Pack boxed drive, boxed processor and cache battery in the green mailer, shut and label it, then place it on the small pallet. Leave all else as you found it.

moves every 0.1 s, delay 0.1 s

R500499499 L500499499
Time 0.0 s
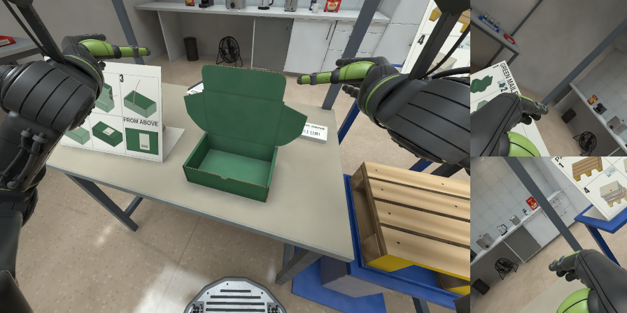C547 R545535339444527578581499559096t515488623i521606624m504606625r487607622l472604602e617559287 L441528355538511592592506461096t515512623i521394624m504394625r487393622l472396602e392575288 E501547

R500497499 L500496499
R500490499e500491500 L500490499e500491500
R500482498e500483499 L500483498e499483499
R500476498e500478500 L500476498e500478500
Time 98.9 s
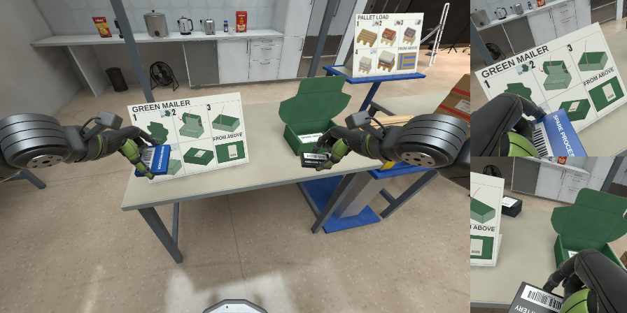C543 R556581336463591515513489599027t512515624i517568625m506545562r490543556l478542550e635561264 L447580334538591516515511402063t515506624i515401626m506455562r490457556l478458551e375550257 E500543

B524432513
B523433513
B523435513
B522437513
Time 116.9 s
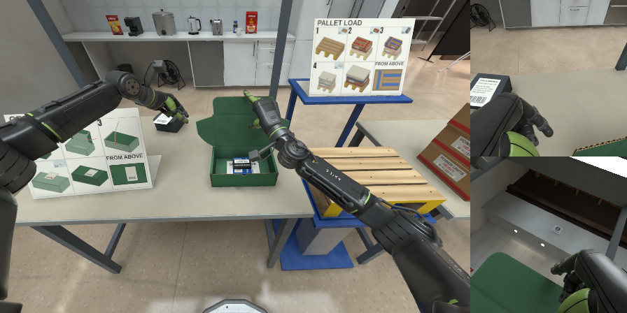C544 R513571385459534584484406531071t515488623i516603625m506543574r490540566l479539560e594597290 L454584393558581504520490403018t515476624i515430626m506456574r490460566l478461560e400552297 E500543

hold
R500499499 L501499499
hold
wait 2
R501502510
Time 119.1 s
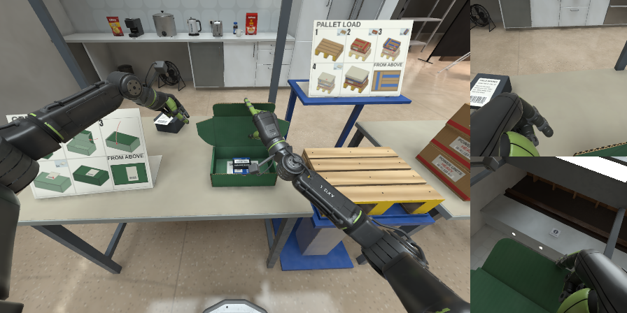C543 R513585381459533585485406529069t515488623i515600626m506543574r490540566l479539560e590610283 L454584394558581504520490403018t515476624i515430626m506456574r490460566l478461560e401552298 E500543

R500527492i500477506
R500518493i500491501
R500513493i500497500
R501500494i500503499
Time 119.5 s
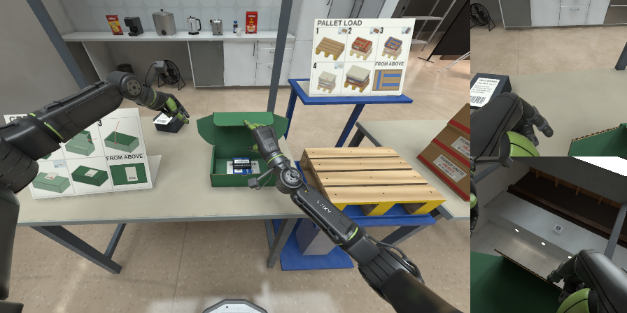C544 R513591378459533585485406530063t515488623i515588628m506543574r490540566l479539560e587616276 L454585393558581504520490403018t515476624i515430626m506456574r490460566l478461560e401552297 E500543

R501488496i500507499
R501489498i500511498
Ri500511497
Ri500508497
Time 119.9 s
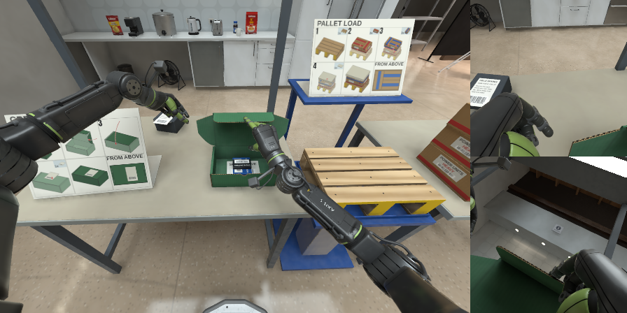C544 R513588377459534585485406530069t515488623i515599626m506543574r490540566l479539560e590613277 L454585394558581504520490403018t515476624i515430626m506456574r490460566l478461560e401552297 E500543

Ri500507498
Ri500507497
Ri500506498
Ri500504498
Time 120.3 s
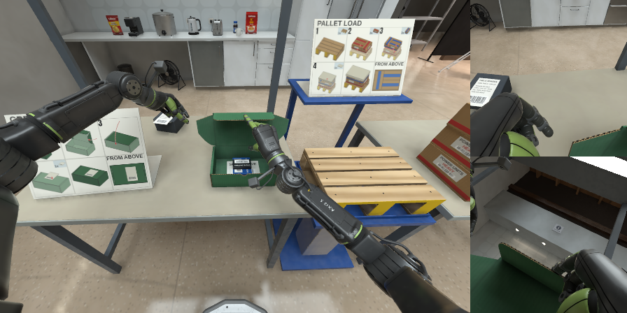C544 R513588377459534585485406530072t515488623i515605624m506543574r490540566l479539560e590613277 L454585393558581504520490403018t515476624i515430626m506456574r490460566l478461560e401552297 E500543

hold
hold
R512484491495500502500t500517501i500499500
R525473484490501503500
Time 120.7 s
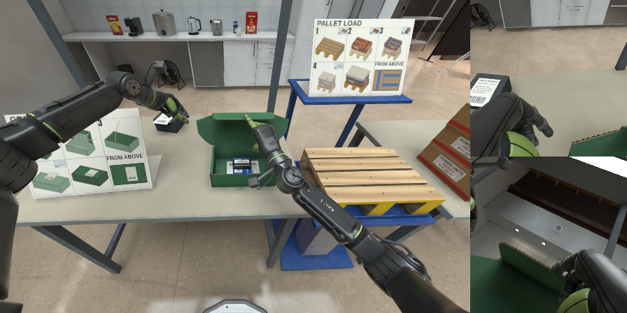C544 R515585376458536584486407533067t515492624i515605624m506543574r490540566l479539560e594610278 L454585393558581504520490403018t515476624i515430626m506456574r490460566l478461560e401552297 E500543

R540480484484502504500t500514501e553451501
R549492488480503506500t500513500i500503499e551451491
R553497490478503506500t500514500
R553498491477502506500t500513500
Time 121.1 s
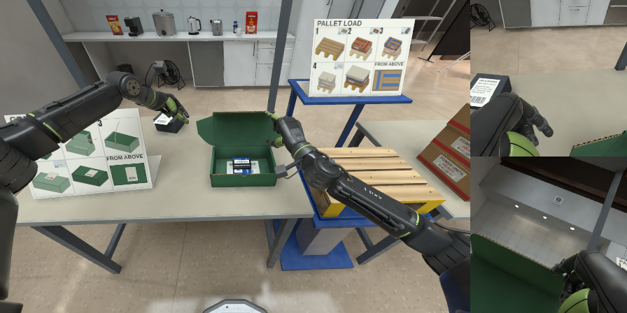C544 R534582370458555572493419558046t515513625i515603624m506543574r490540566l479539560e616589275 L454585393558581504520490403018t515476624i515430626m506456574r490460566l478461560e400552297 E500543

R552498492477503506500t500503500i500499501
R551498493477503506500t500504499i500491502m500500499r500500499l500500499
R545498498477503507500t500502500i500496501m500501500r500501500l500501500
R539499505477503507500t500501500i500487500m500500501l500500501e510464494
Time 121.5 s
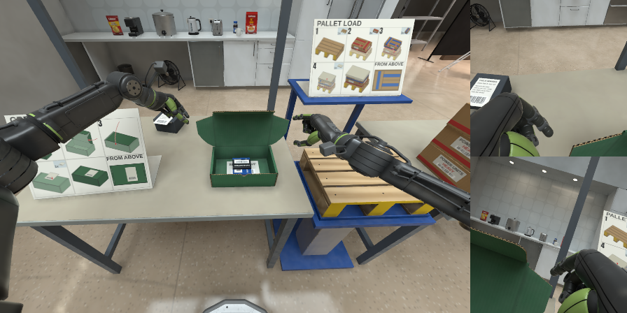C544 R556583367455573551503444583036t515519624i515598626m506543573r490540565l479539559e628569266 L454585393558581504520490403018t515476624i515430626m506456574r490460566l478461560e400552297 E500543

R529500515476503507500t499500500m500500501r500500501l500500501
R520500525476504507500i500490499
R506501535476503507500t500501500i500489500
R495502544476502506500i499488500
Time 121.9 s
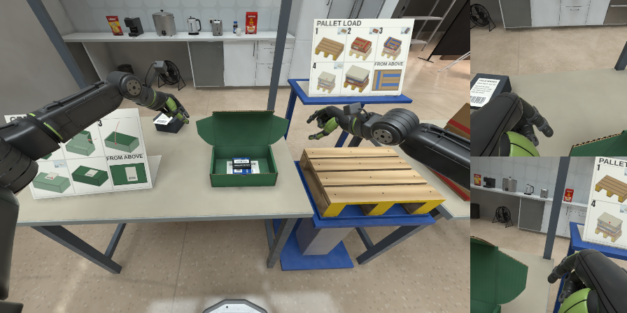C544 R564584377448582525511477597029t515520624i515584625m506543574r490540566l479539560e625561276 L454585394558581504520490403018t515476624i515430626m506456574r490460566l478461560e400552298 E500543

R489502545479502506500t501496500i500488500
R487502540482503505500t500503500i500496500r500500499
R489501533485503503500t501515497i502488498m500500497r500500497l500500498
R493500518492502502500t500504500i500496500m499500500r500500499l501500500
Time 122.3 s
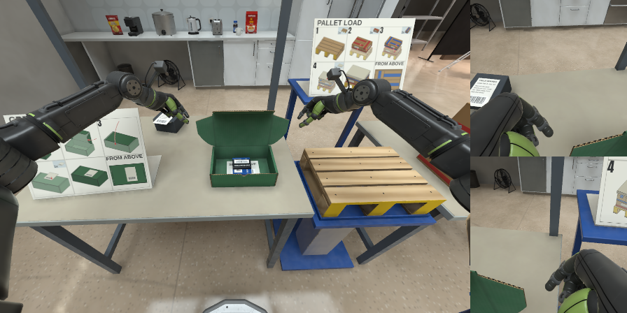C544 R559585394442582502513507599019t515524624i516571625m506543574r490540565l479539559e606558296 L454585393558581504520490403018t515476624i515430626m506456574r490460566l478461560e400552297 E500543

Rt500501500i500496500
R501500498500501500500t500508498i501489497m500500499r500500499l500500499
Rt500504499i500495499m501500500r500500501l500500499
R497501499t500501501i499499501m500500501l500500501 L503500499t500495500i500507500
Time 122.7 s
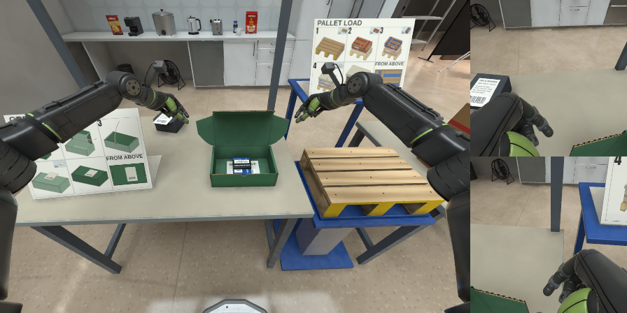C544 R559585396442581501514509599006t516531622i516561623m506543573r490540565l479539558e604558298 L454584393558581504520490403018t515476624i515430626m506456574r490460566l478461560e400552297 E500543

R485505499499502500500t500498502l500500501e495499504 L514505500499500500500
R475508499498503500500t500500501i500499501e491498508 L524509500t500495500i500507499
R475507499t500504500i500496500 L525508500499500499500t500496500i500507499
R480506499t499505500i500495500 L520506499t500496500
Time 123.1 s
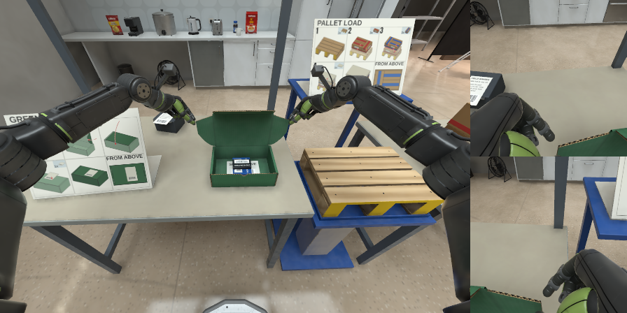C544 R551588396442581501517511598008t515530624i516563625m506543574r490540566l479539560e602558300 L463588394559581503520489403008t515470624i515439625m506456574r490460566l478461560e404553299 E500543

R486504499i500495500 L514503498500500500500t500496500i500504500
R490502499t500503500i501495500 L509502498t500496500i500504500
Rt500504500i500495500 L504500499t500496500i500504500
Ri500495500 Lt500496500i501505500
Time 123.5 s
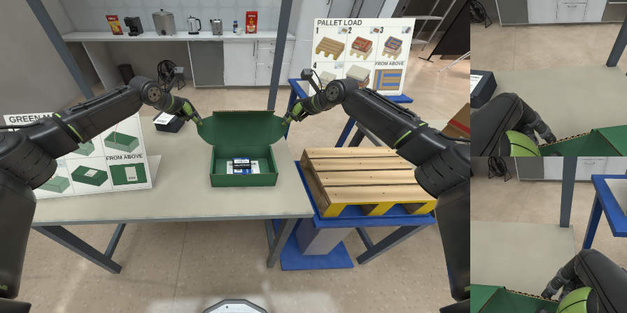C544 R546589396442581501517511598000t515536624i516556626m506543574r490540566l479539560e600559301 L467589394559581503520488403000t515465624i516445626m506456574r490460566l478461560e406553301 E500543

Rt500504500i500495500 Lt500495500i501505500
Rt500504500i501495499 Lt500495500i500501500
Rt500501500i500497499 Lt500495500i500499500
Rt501505498i501494498m500500499r500500499 Lt500497499i500505499
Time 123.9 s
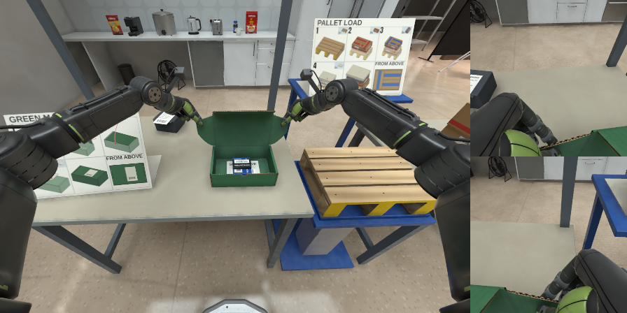C544 R546589396442581501517511598000t515538625i516553626m506543574r490540566l479539560e600559301 L467589394559581503520488403000t515461625i516445626m506456574r490460566l478461560e406553301 E500543

Rt501510496i502490496m501500497r500500497l501500497 Lt501494497i502512496m500500498r500500498l501500498
Rt501512495i502487495 Lt501490496i503517494m500500497r500500497
Rm500500497r500500497 Lt502488495m500500497r500500497l501500497
R500498497500502500500t501512496m500500497r500500497l501500497 L500499497500498500500t501487495i502513495m500500497r500500497
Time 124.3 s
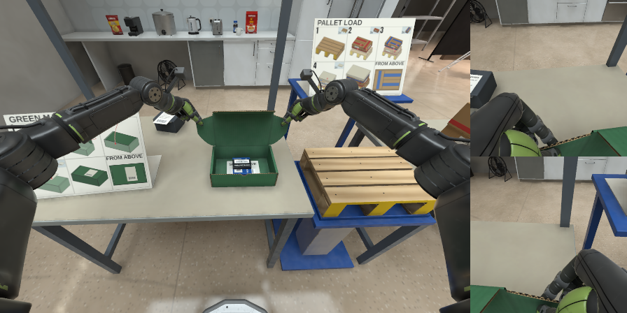C544 R546590396442581501517511598000t515538624i517551625m507543571r490540563l479539557e600559301 L467589394559581503520488403000t515461624i517449626m506456572r490460564l479461558e406553301 E500543

R500498491500508500500t502512496m500500497r500500497 L501499490500492500500m500500497r500500497l501500497e494492496
R499498485500514501500m500500497r500500497l500500498 L502499484500485499500m500500497r500500497
R497498482500517502500m500500497r500500497l500500498 L503500482500482498500t502487496m500500497r500500497l500500498
R495499483501517503500 L504501482500482497500m500500497r500499497l500500498
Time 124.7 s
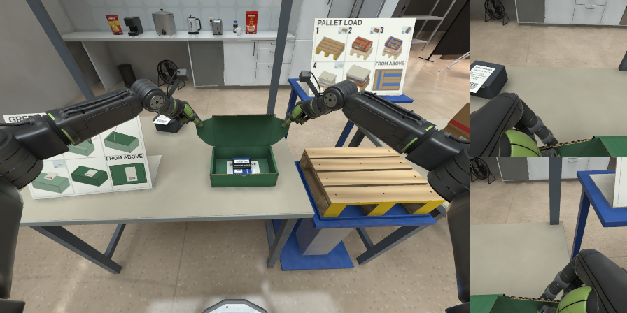C544 R546590391442581511535512593000t514539624i517552625m506543567r490540559l479539554e606558297 L467589389558580514538488408000t514461624i517449626m506456568r490460560l479461554e402550298 E500543

R493500484501517503500m500500497r500501498l500501498 L506502483500483497500
R490501484500517504500e503499497 L508502484500483497500t504488496m500500497r500499498l500499498
R488501485500516504500t506510497i502487495m500501498l500501499e500498500 L510502485500482496500
R486501485501516505500t508508498m500501498r499501499l500501499 L512502485501483495500
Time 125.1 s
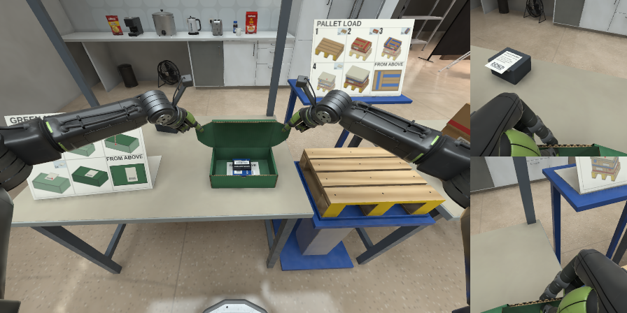C544 R545591386443578528558513581000t510542622i516553626m506544564r491541557l479540552e609558294 L469590384556577531562487422000t512459623i516447626m506456564r490459557l479460552e401550297 E500543

R484503485501516505500 L514503485501484495500t506491497m500499498r500499499l500499499e510503507
R482503487501516506500 L516503487501483495500e515499510
R481504489501515506500t508506498m500501500r500502499l500501500 L516504489501483495500
R483504490502516506500 L514505490501483494500t503489496r499499499l500499499
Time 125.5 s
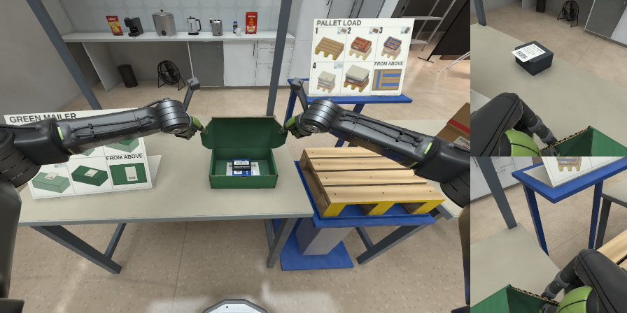C544 R541591381447572544575517564000t514540623i516554626m506545563r490542556l478541551e607559296 L473590379551572547579484440000t516461624i516447626m506455563r490458557l478459551e405549300 E500543

R483504492502516506500 L513506491501483494500
R483505493502516506500 L513506493501484494500
R483505493502516507500t503511496e482505512 L514506494501484493500e522518512
R484506494503514506500 L513507494502485493500e522526510
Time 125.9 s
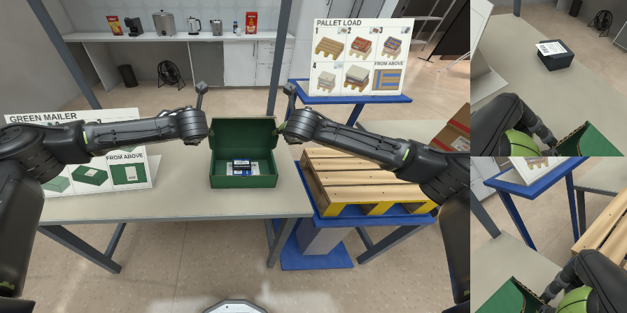C543 R537592379454566560587522543000t517538624i516554626m506545563r490543556l478542551e601562301 L478591377543565562590477462000t516462624i516447626m506455562r490457556l478458551e413554305 E500543

R488508492505507504500 L509509492505491496500e511528504
R492511489507501502500e501519497 L505512489508498499500e502529498
R494515486511498501500e504528492 L504515487511501500500e497531495
R494519485513498500500e505533489 L503518486514501500500t500486496e497532493
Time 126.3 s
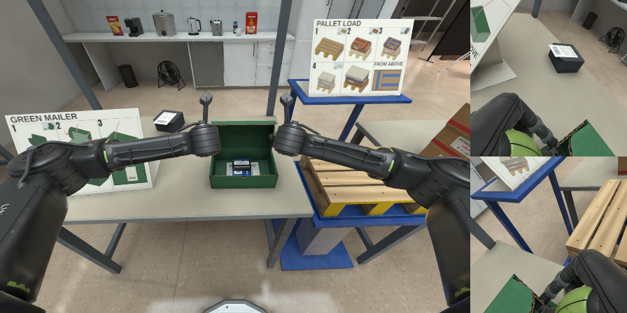C543 R535595375457555571590520539000t517538624i516554626m506545563r490543556l478542551e601569300 L480594373539555573592479467000t517463624i516448626m506455562r490457556l478458551e414566305 E500543

R494522485514497500500t500512496e505535486 L503521487515502500500e497539490
R495522486514496500500e504535484 L502521489514502501500e498544486
R495522488513496499500e503534483 L501521490513502501500e499543484
R496521490512497499500e501532483 L502518490513502501500e499539483
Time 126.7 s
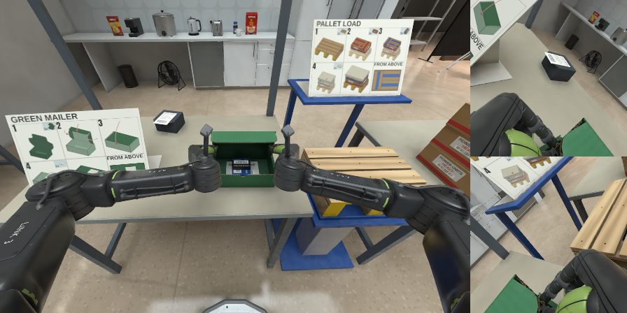C543 R536602369456537582589509544000t516538624i516554626m506545563r490543556l478542551e603583293 L480602367539537584592490462000t515463625i516448626m506455562r490457556l478458551e413582300 E500543

R496521491511497499500e500530483 L502518492512502501500e500536482
R496519492509497499500e499525485 L502516494511502501500e500531483
R496513496505497499500e499515491 L501509497e501518489
R496507499
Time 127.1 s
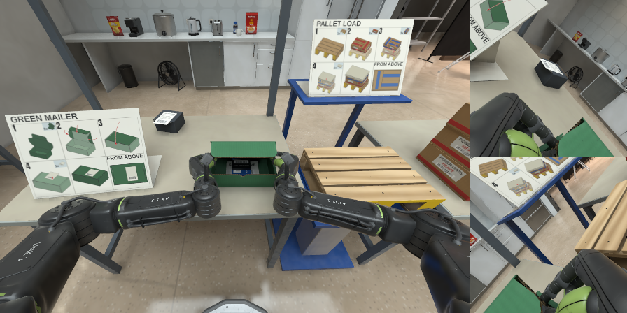C543 R536606367455526585589503546000t516538624i516554626m506545563r490543556l478542551e604592287 L480607365540527588591496460000t515463625i516447626m506455562r490457556l478458551e413594293 E500543

L502501501500501500500
Rt500512496i503485494 L502501501
hold
Rt500508497i502489496
R495504499t500502499i500497499
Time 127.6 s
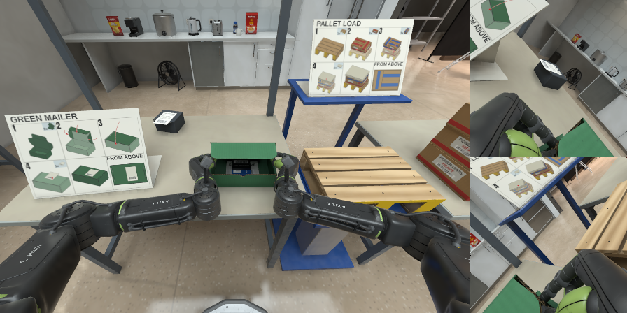C543 R536606367455526585589503546000t516537624i517554626m506545563r490543556l478542551e604592287 L480607365540526588592496460000t515463625i516447626m506455562r490457556l478458551e413595293 E500543

R495505498t500499500i499501500e498507496
R496505497t500497500i499503500e497510494
R497504495t499495500i498505499m500500501e498510494
R498503491t499482500i499518498m500501503r500499502l500500503e498512492
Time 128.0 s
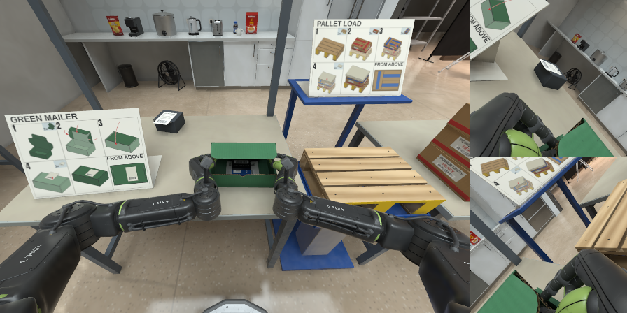C544 R535608365454527585588503547006t516533624i515562626m507545564r490543556l478542551e603596285 L480607365540526588591496460000t515463625i516447626m506455562r490457556l478458551e413595293 E500543

R498504486t499472500i499531496m500498506r500498506l501498505e498515488
R498504480500500500500t499465500i500543494m500496506r500499504l500499503e499516485
R500503478t500471499i501531498m500498507r500497504l501498504e500516483 Lt502485495
R507502481t500481499i501512501r500498504e505513480
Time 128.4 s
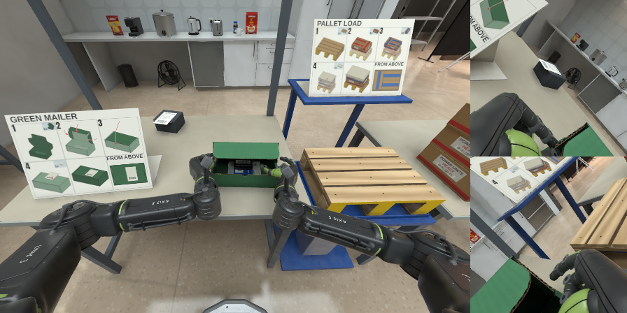C544 R534609358454527584588503547062t515497625i515605622m507542571r490541561l478540556e603602278 L480607365540526588591496459000t514462625i516448626m506455562r490457556l478458551e413595293 E500543

R515502486t500491498i501501501m500501503l501499503e510509478
R525502491e516504473
R532497497499498499500t500499500r500501501l500500502e522497471
R532480510496492496500r500501501l500500501e526484480
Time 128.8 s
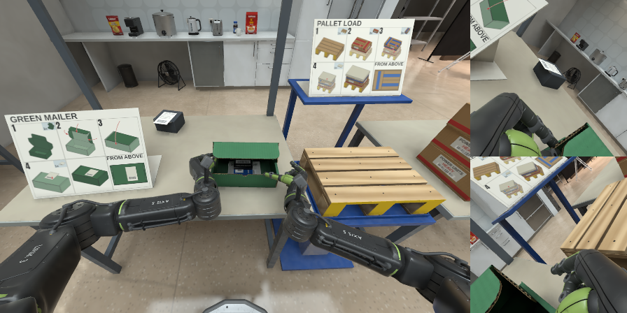C543 R544610354453528584588503548070t515488623i516602625m507543574r490539565l479539559e610604267 L480607365540526588591496459000t514462625i516448626m506455562r490457556l478458551e413595293 E500543

R528464521493486493500r500501501e530467494
R526456526491483491500
R525455526491482491500
R523454526491482491500
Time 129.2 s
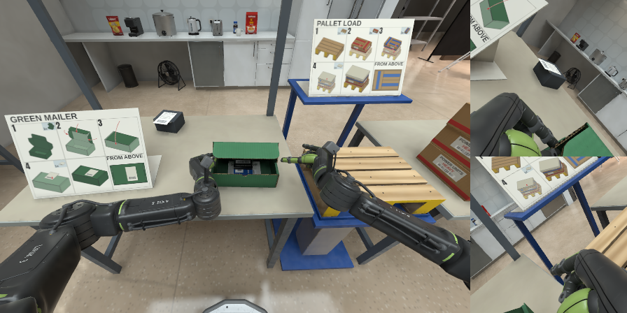C544 R555593364439544566574499568070t515488623i516602625m507543574r490540566l479539560e623586267 L480607365540526588591496459000t514462625i516448626m506455562r490457556l478458551e413595293 E500543

R519456525490481490500
R508463522489480489500
R495471518489479489500
R479482513489479489500 Lt503486495i502513495
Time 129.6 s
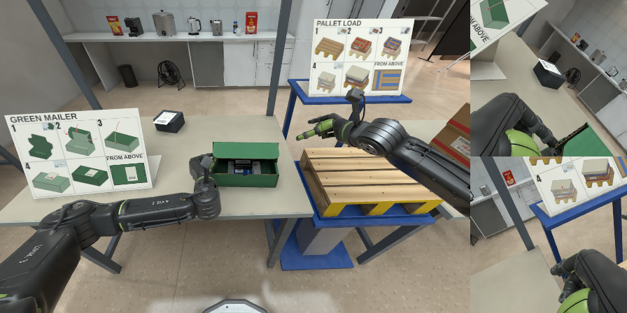C544 R557577373432564534546502589070t515488623i516602625m507543574r490540566l479539560e624571275 L480607365540526588591496459000t514462625i516448626m506455562r490457556l478458551e413595293 E500543

R465493508490479489500
R454503503490479490500
R449508499491481490500e470492536
R447512497491482490500
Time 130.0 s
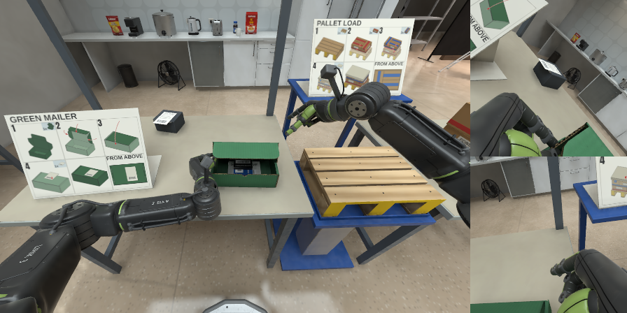C544 R540579373436576507521510597070t515488623i516602625m507543574r490540566l479539560e612567290 L480607365540526588591496459000t514462625i516448626m506455562r490457556l478458551e413595293 E500543

R447512497491482491500
R446513497492483491500
R447513497492483491500
R447512497492483491500
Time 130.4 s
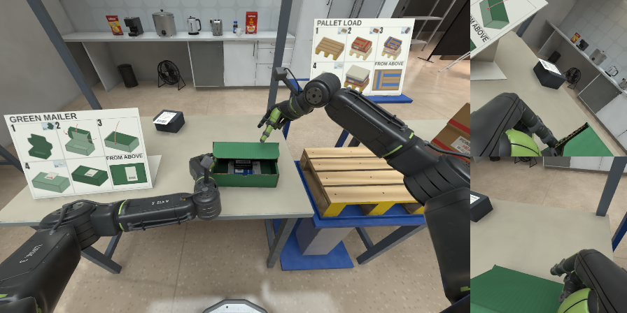C544 R517585371449584480496521598070t515488623i516602625m507543574r490540566l479539560e594565304 L480607365540526588591496459000t514462625i516448626m506455562r490457556l478458551e413595293 E500543

R452511497493485492500
R472506498496491495500
hold
R502498499
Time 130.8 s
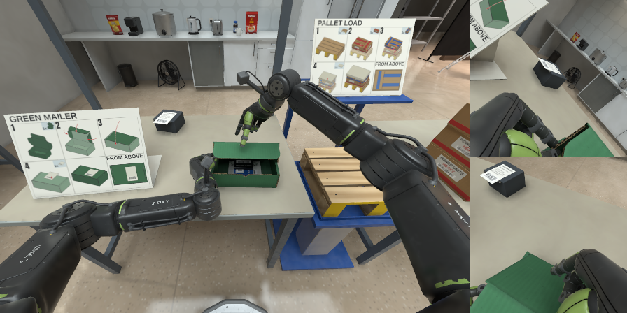C544 R504589370460585467484529594070t515488623i516602625m507543574r490540566l479539560e581563310 L481607365540526588591496459000t515463625i517448626m506455562r490457556l478458551e414595293 E500543

hold
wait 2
Rm500500501
Ri501504499m499501510r500499504l500500501
Ri503504499m498508530r499501523l501497511
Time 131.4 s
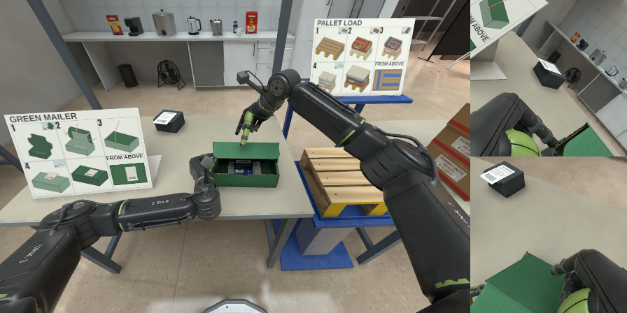C544 R505589370459585467484529595070t515488623i516602625m506543575r490540566l479539560e581563310 L480607365540526588591496459000t515463625i516448626m506455562r490457556l478458551e413595293 E500543

Ri504503499m498535546r496524549l499507536
R500499499i504501500m498554538r497555549l494538546 Lt504485495i502512496
Rm500547518r498565527l491560530
Rm500526502r501540506l494550507
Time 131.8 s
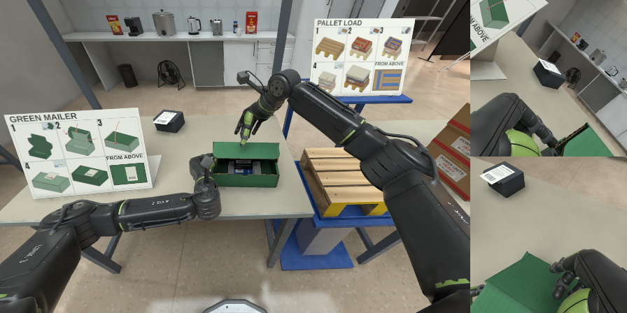C544 R505589370459585467484529595092t515488623i520604625m504586625r487578622l475561606e581563310 L480607365540526588591496459000t515462625i516448626m506455562r490457556l478458551e413595293 E500543

Rm500513499r501516498l500525495
Ri500501500r500505499l501510496
Rm500504500l501507497
hold
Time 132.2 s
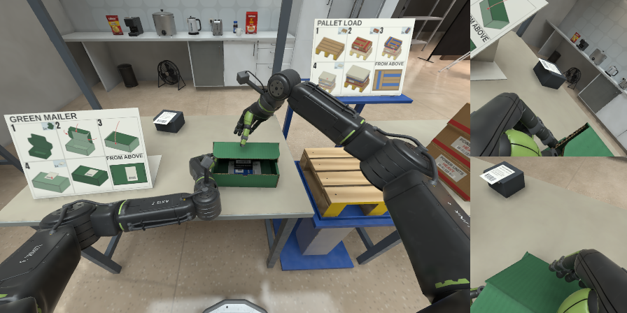C544 R504589370459585468484529595096t515488623i521605624m504605625r487606622l472601604e581563310 L480607365540526588591496459000t515463625i517448626m506455562r490457556l478458551e413595293 E500543

Rl500502499
hold
hold
hold
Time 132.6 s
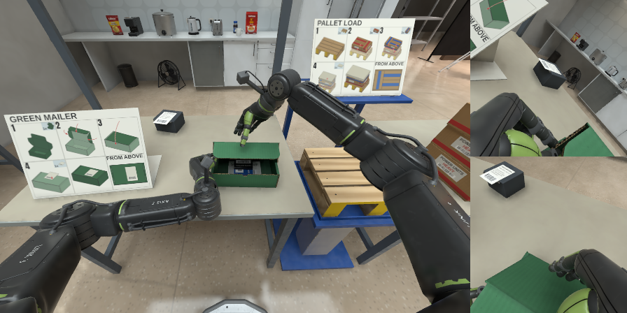C544 R504589370459585468484529595096t515488623i521604625m504606625r487607622l472604602e581563310 L480607365540526588591496459000t515463625i517448626m506455562r490457556l478458551e413595293 E500543

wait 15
R500508491502502500500e508505497
R499517484504504500500e517508493
R497517486e510510495
R496512492
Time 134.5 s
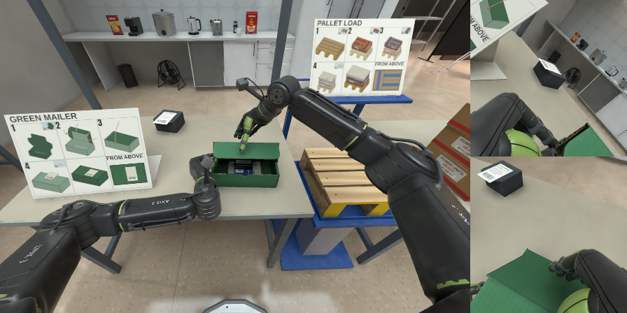C544 R504594366458587472488525596096t515488623i521604625m504606625r487607622l472604602e585566308 L480607365540526588591496459000t515463625i517448626m506455562r490457556l478458551e413595293 E500543

R497506497
hold
Rr500499500
hold
Rt500501500
hold
Lt503487496i502508497
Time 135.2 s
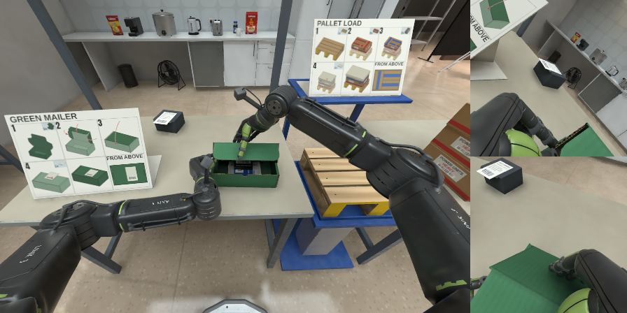C544 R503596365458587472488525596096t515487623i521604625m504606625r487608621l472604602e585567308 L480607365540527588591496459000t515463625i517448626m506455562r490457556l478458551e413595293 E500543

Rr500498501 L501500499t501495499i500503499
L501500498t500501500i500499500e500505496
Rt500502500 L502500497t500503500i499497501e501508495
Rt500501500 L502500495t500504499i499494500e501509494
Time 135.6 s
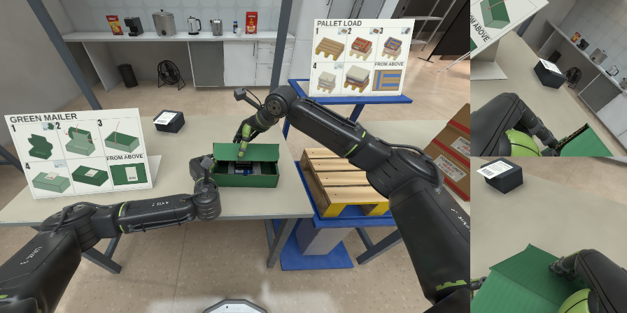C544 R503596365458587472488525596096t515488623i521604625m504606625r487607622l472604602e585567308 L480608364540527587591496459000t515466625i517448626m506455562r490457556l478458551e414597291 E500543

L502500491t500514499i498483499m500501505r500502503l500501501e501512492
Rt500499500 L502502487t500524499i498466497m500502507r500502506l501502505e502516489
L501502482t501531500i499460495m500501508r500501505l501502504e502518486
L501502479t501531500i500467499m500499504r500500503l501501506e501518484
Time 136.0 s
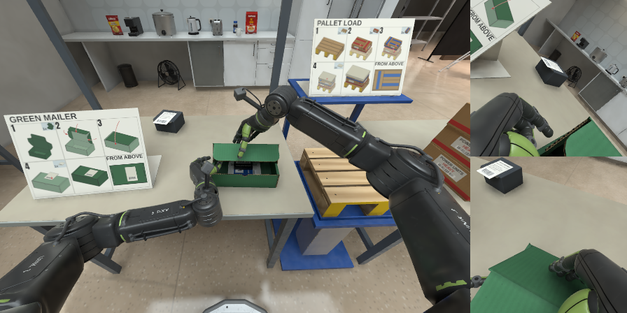C544 R503596365458587472488525596096t515487622i521604625m504606625r488607622l472604602e585567308 L481609359541527587591496459038t515489625i514414624m506457569r490459561l478460554e414603286 E500543

Rr500499500 L496502481t501521499i501482500m500500504r500500502e497516482
L488502484t500512498i501492500m500500503r500500502l500501504e491514479
L477501489r500500502l500500502e482509477
L470500494501501501500r500500502e473498479
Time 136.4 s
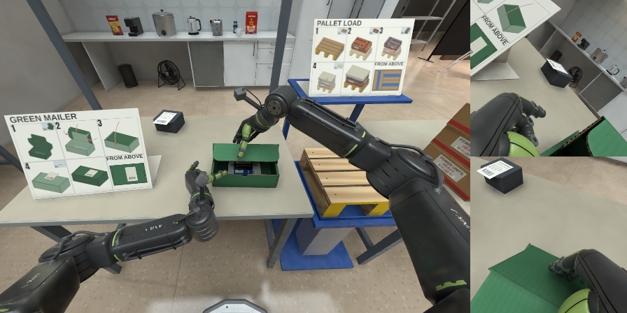C544 R503596365458586472488525596096t516487623i521604625m504606625r488607621l472604602e585567308 L476610352541527587591496459070t515511623i515396624m506457574r490459564l478461559e410609277 E500543

L476496503501507507500r500500502e469484489
L488491512501514513500l501500500e470474499
L495489517501518517500
L497489517501519518500
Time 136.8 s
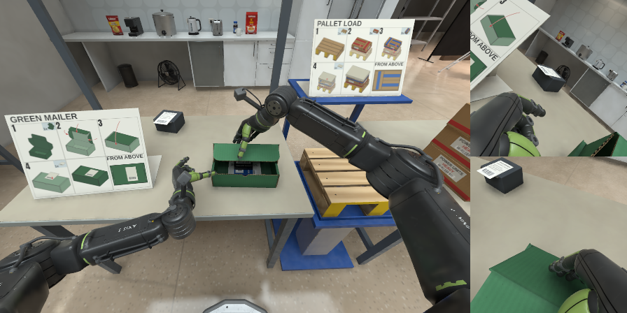C544 R503596365458586472488525596096t516487622i521604625m504606625r488607621l472604602e585567308 L470608356550534579582512443071t515512623i515395624m506456574r490459565l479461559e397600275 E500543

L497489517501519518500
L496489517501519518500
Rt499501500 L497490517501519518500
L498491518501519518500e487469505
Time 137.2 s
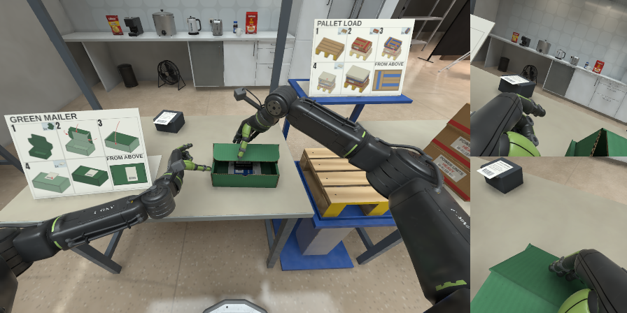C544 R503596365458587472488525596096t515487622i521604625m504606625r488607621l472604602e585567308 L468604364559549564556531424071t515512623i515395624m506456574r490459565l479461559e389587275 E500543

Rr500499501 L498493518501519517500e490469507
L498494518501519517500
Rt500501500 L498496518501519518500
Rt500502500 L499497518501519518500
